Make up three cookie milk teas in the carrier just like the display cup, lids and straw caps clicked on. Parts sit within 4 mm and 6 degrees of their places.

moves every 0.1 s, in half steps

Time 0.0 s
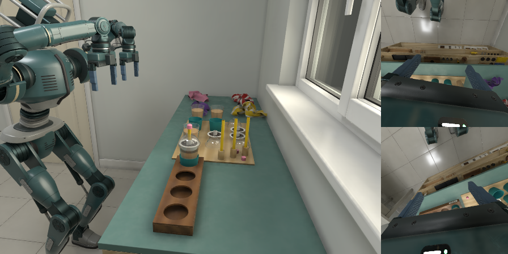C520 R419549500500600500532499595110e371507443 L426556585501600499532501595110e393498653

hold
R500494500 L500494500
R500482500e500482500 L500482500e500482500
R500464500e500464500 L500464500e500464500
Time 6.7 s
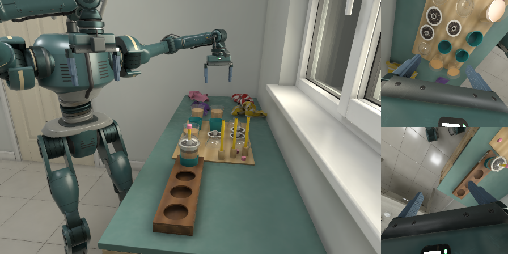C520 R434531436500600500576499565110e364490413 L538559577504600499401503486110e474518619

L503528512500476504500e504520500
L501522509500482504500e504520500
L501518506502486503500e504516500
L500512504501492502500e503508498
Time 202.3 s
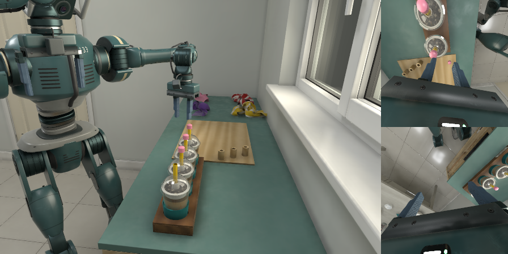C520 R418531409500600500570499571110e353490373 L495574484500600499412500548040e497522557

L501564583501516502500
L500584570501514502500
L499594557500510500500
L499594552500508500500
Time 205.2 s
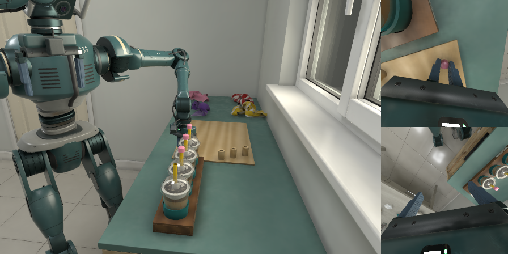C520 R418531409500600500570500571110e354490373 L494623508499600500421499562019e487530572

hold
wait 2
L499488498
L498470497
L499448491
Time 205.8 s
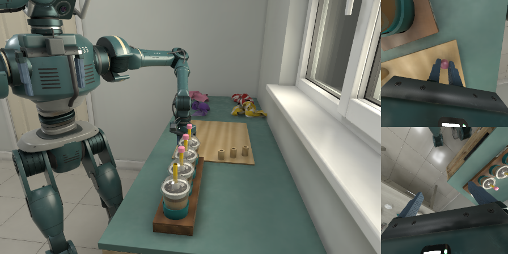C520 R418531409500600500570500571110e354490373 L494620508500600500421500562019e486529573

L500430481500498500500
L499416468500494500500
L499410456500492500500
L498410450500494500500
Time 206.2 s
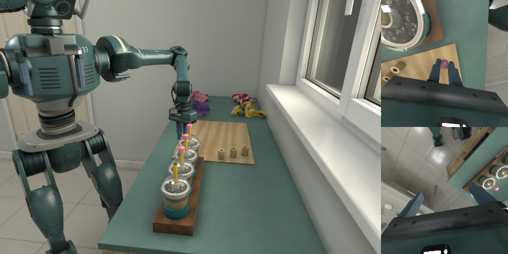C520 R418531409500600500570500571110e354490373 L494602501500600500419500559019e486527574

L498410450500494500500
L498408450500492500500
L499410447500492500500
Re500500500 L498418438501492502500e537484438
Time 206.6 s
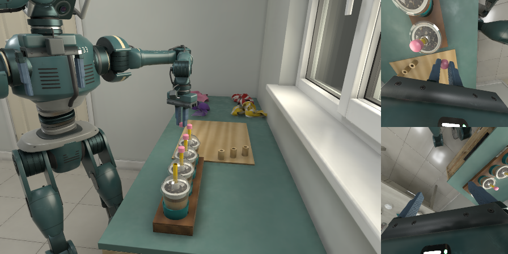C520 R418531409500600500570500571110e354490373 L493582490500600499416501554019e492526566

L499430428501490502500e541480424
L499456412500488500500e542486407
L496480400500486500500e539490397
L498492396499484498500
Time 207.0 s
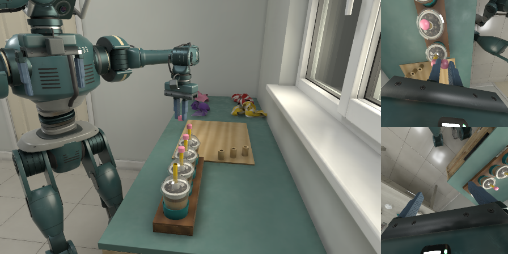C520 R418531409500600500570500571110e354491373 L492571472499600500411499546019e501523546

L499494393499484498500
L497496394499484498500
L497496394499484498500
L497496394499486498500
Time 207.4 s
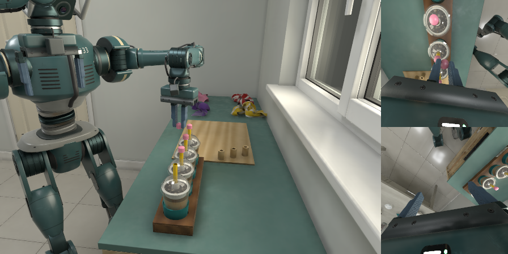C520 R418531409500600500570500571110e354491373 L492570448500600501406500535019e504521522

L497498394497486499500
L497498394497484499500
L498496396499484498500
L499496401499486498500
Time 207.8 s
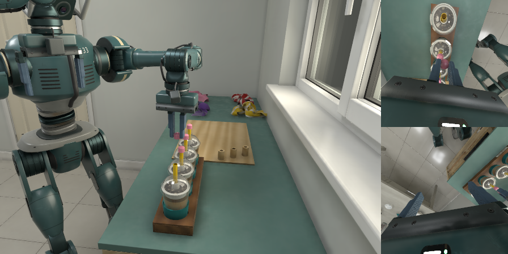C520 R418531409500600500570500571110e354491373 L491569425500600501403500524019e500520499

L498498408497488499500
L499498424497490499500
L501498439499492498500
L502500457499494498500
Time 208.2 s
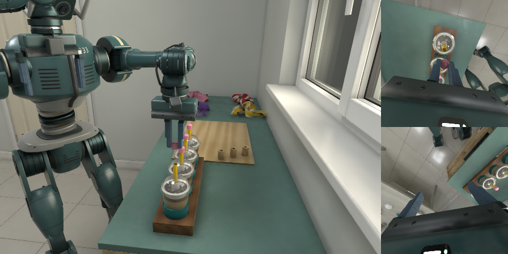C520 R418531409500600500570500571110e354491373 L490568407500600500401500516019e492520482

L501500474500496500500
L502500487
hold
hold
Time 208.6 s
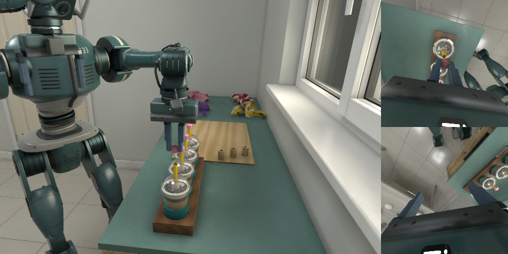C520 R418531409500600500570500571110e354491373 L490568404500600500401500514019e489520479

hold
hold
L500512500
L500522500
L502528499
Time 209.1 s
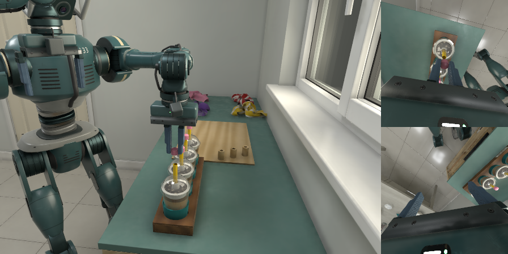C520 R418531409500600500570500571110e354491373 L490571404500600500401500514019e490521479

L502528499
L500528500
L500524500
L500522500
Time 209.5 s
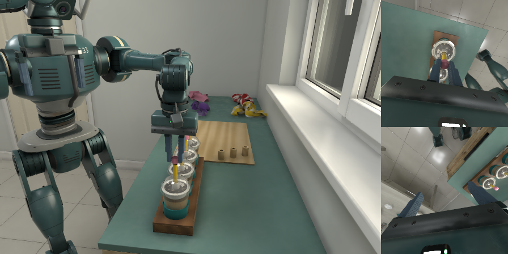C520 R418531409500600500570500571110e354491373 L491577404500600500401500514019e490524479

L500518500
L500514500
L500512500
L500508500
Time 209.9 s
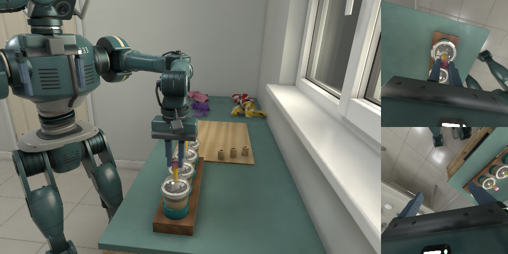C520 R418531409500600500570500571110e354491373 L491580404500600500401500514019e490526479

L500506500
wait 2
L501512502
L501516502
L501520502500500500500
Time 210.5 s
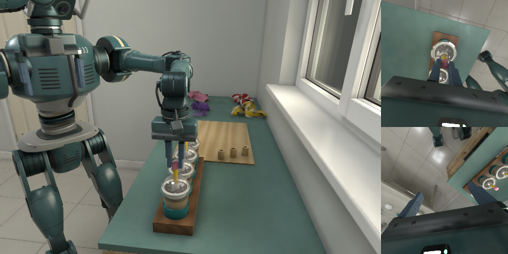C520 R418531409501600500570500571110e354491373 L491580404500600500401500514019e490526479

L501524502
L501526502
hold
L502528503
hold
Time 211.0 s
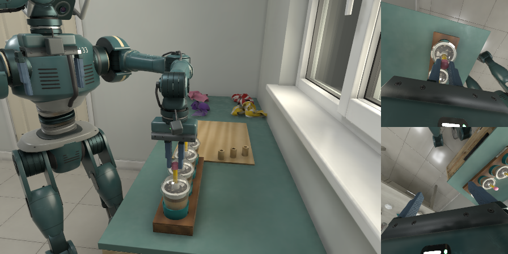C520 R418531409501600500570500571110e354491373 L491581403501600499401501514019e490526479

hold
L501516502
L501506502
L500502500
L500502500502500499517
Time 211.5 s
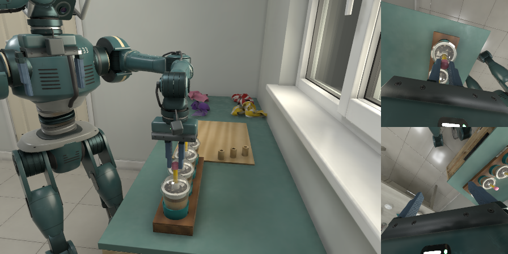C520 R418531409500600500570500571110e354491373 L491581403500600499401500514019e490526479

hold
hold
hold
hold
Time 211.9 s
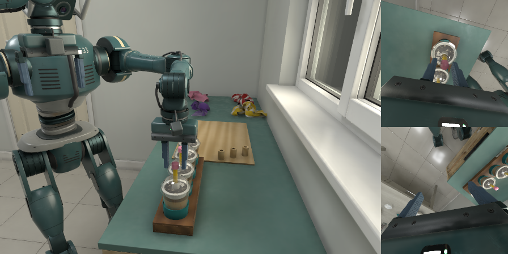C520 R418531409500600500570500571110e354491373 L491581403501600500401501514036e490526479

hold
L500484500
L500468500
L500444500
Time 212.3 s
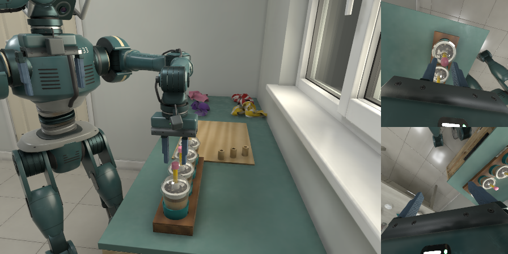C520 R418531409500600500570500571110e354491373 L491576404501600500401501514036e490524479

L500428500
L500426500
L500436500501500502534
L500456500
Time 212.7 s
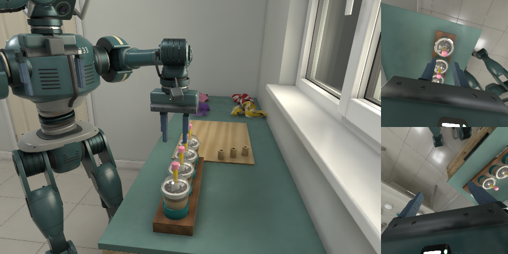C520 R418531409500600500570500571110e354491373 L491561404500600500401500514044e489517478

L500472500
L502486499
hold
hold
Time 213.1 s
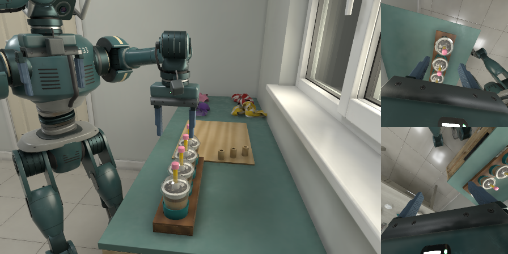C520 R418531409500600500570500571110e354491373 L491558403500600500401500514070e488515478

hold
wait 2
L498502501
hold
hold
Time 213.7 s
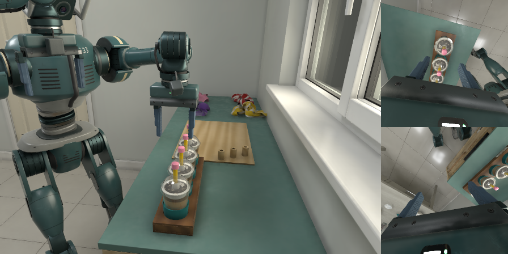C520 R418531409500600500570500571110e354491373 L490558404500600500401500514070e488515478

hold
hold
hold
hold
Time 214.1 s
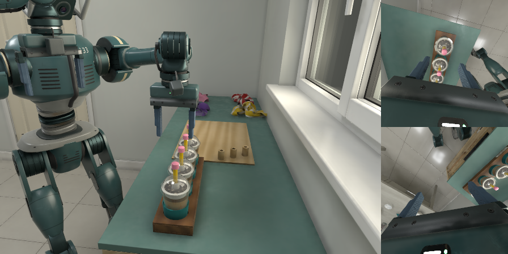C520 R418531409500600500570500571110e354491373 L491558404500600500401500514070e488515478

hold
hold
hold
hold
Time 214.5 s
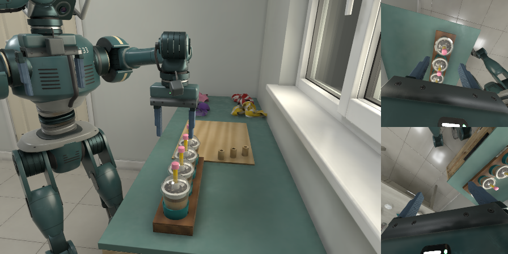C520 R418531409500600500570500571110e354491373 L491558404500600500401500514070e488515478

done
